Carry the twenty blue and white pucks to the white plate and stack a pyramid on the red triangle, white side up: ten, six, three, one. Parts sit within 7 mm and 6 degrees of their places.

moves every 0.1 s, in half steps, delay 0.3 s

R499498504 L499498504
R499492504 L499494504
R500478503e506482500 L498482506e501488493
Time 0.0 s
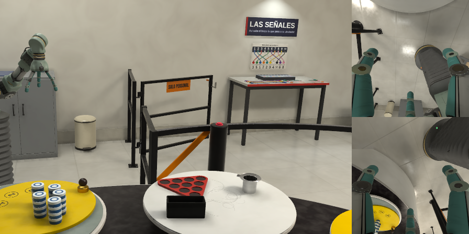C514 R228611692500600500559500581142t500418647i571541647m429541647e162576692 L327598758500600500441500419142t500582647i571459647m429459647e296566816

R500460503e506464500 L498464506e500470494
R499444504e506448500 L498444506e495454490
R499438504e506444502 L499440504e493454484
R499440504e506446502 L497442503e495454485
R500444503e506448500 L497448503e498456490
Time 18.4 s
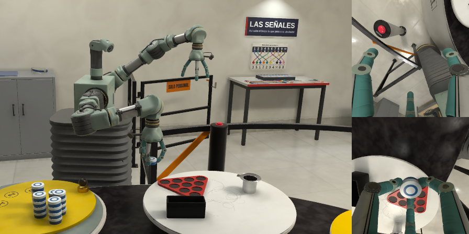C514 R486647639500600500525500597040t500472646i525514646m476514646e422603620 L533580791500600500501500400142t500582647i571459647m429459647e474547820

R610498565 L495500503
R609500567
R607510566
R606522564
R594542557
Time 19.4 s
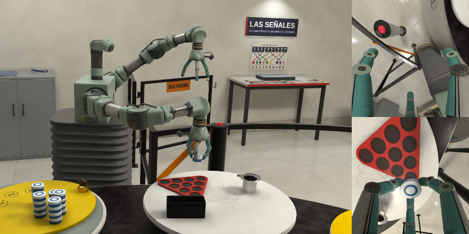C514 R535657666500600500525500597040t500472646i525514646m476514646e468605645 L533580791500600500501500400142t500582647i571459647m429459647e474547820

R496516502
R496504502
hold
Rt500509497i486492494
hold
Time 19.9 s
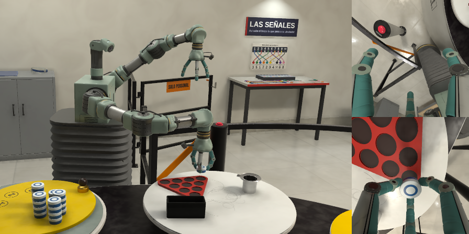C514 R537668667500600500525500597040t500472646i525514646m476514646e469610646 L533580791500600500501500400142t500582647i571459647m429459647e474547820

hold
hold
R496496502
hold
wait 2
R498510499
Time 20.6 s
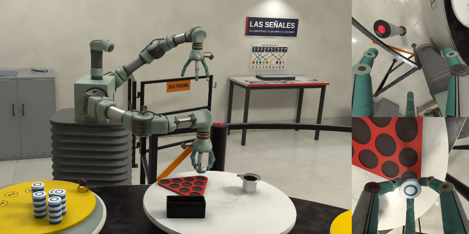C514 R537668667500600500525500597040t500472646i525514646m475514646e469610646 L533580791500600500501500400142t500582647i571459647m429459647e474547820

R498524496500500503500
R497534497
R497532500
R497524503
R497516503
R497510503
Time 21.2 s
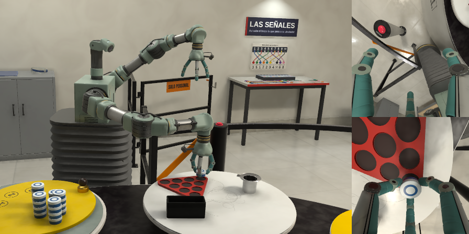C514 R537674667499600500525500597040t500472646i525514646m475514646e469613647 L533580791500600500501500400142t500582647i571459647m429459647e474547820

R497506503t500507498i489495496m509494497
Rt500502499i496498499m503498499
Rt500499500i501500500m499501500
Rt500498500i502501500m498502500
Rt500498500i502501500
